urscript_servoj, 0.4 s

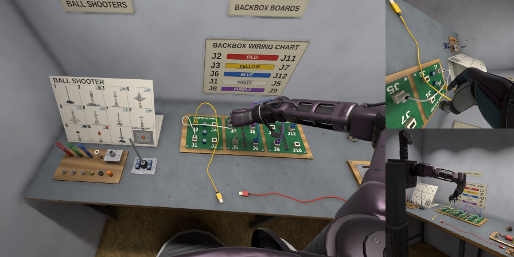R joints 74 64 -109 87 -36 24 56, 511 -259 968, 53 1 -85, 0 100 1, 16, tips 13 19 105, 13 60 105, 5 37 62, -8 33 55, -18 33 50. Torso joints 813. Base. Camera 123 -18 1525, 58 -11 -81, -19 -98 0
servoj([1.2983, 1.1154, -1.9061, 1.5256, -0.6274, 0.4197, 0.9736])
rq_move(203)
set_thumb([0.013, 0.019, 0.105])
set_index([0.013, 0.060, 0.105])
set_middle([0.005, 0.037, 0.062])
set_ring([-0.008, 0.033, 0.055])
set_little([-0.018, 0.033, 0.050])
set_torso([0.813])
set_base([0.000, 0.000, 0.0000])

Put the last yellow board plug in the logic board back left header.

servoj([1.4342, 1.0092, -2.1344, 1.5437, -0.7116, 0.5104, 1.2992])
rq_move(204)
